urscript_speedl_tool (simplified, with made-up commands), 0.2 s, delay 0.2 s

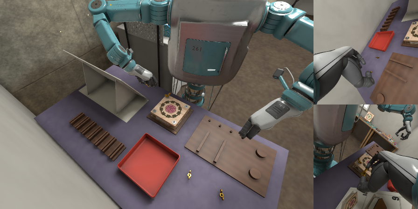R -58 543 581, 15 98 12, 88 -8 -47, 19, tips 17 23 107, 17 69 108, 6 45 63. L 281 432 235, 0 100 0, 88 0 47, 17, tips 17 -25 106, 17 -69 108, 6 -44 74. Base. Camera 656, -3 77 64, 100 3 0

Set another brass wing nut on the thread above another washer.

right: speedl(in_tool([-0.099, 0.221, 0.013, 0.08, -0.23, 0.47]), a=5)
right: rq_move(244)
right: set_thumb([0.000, 0.000, 0.000])
right: set_index([0.000, 0.000, 0.000])
right: set_middle([0.000, 0.000, 0.000])
left: speedl(in_tool([0.000, 0.000, 0.000, 0.00, 0.00, 0.00]), a=5)
left: rq_move(210)
left: set_thumb([0.000, 0.000, 0.000])
left: set_index([0.000, 0.000, 0.000])
left: set_middle([0.000, 0.000, 0.000])
set_base([0.000, 0.000, 0.00])
